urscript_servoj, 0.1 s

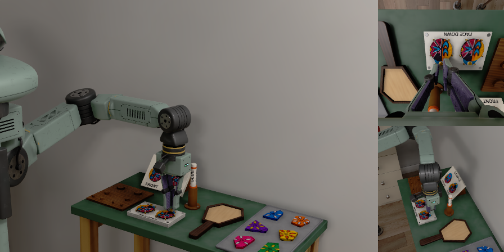R joints -12 102 82 109 76 94 78, 561 -319 41, 0 0 -100, -7 100 0, 9. Torso joints 618. Camera -756 -1289 757, 78 55 -29, 58 -81 3
servoj([-0.2161, 1.7721, 1.4237, 1.9032, 1.3334, 1.6409, 1.3637])
rq_move(236)
set_torso([0.618])

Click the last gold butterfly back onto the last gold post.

rq_move(241)
